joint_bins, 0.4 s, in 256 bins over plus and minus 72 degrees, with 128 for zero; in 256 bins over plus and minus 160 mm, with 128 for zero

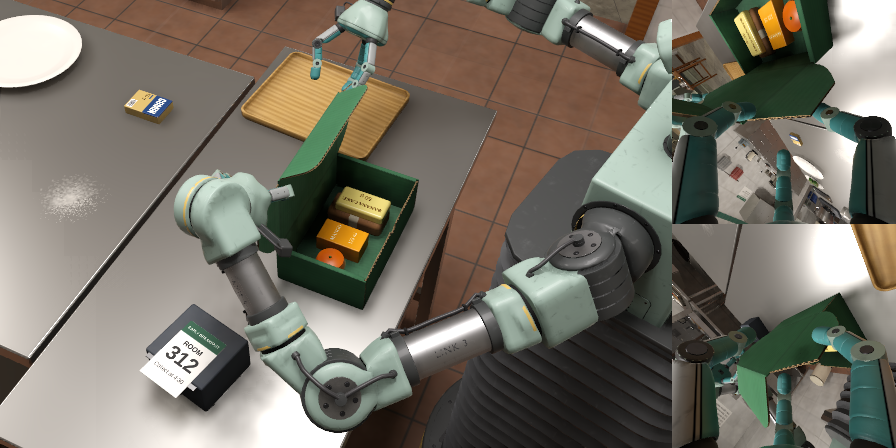R joints 87 16 -65 64 -100 94 -14, 605 40 1104, -3 69 -72, -84 -41 -36, 70, tips 0 -43 147, 38 22 147, -37 22 147. L joints 59 59 -22 90 141 -117 1, 524 352 1105, 30 -62 -72, -30 66 -69, 70, tips 0 43 147, 38 -21 147, -37 -22 146. Torso joints 370. Base. Camera -50 920 2019, 38 -52 -77, -79 -62 3

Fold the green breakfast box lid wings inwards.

121 133 133 141 127 124 174 126 128 128 128 128 128 128 128 128 128 118 137 126 138 126 148 158 126 128 128 128 128 128 128 128 128 128 128 128 128 128
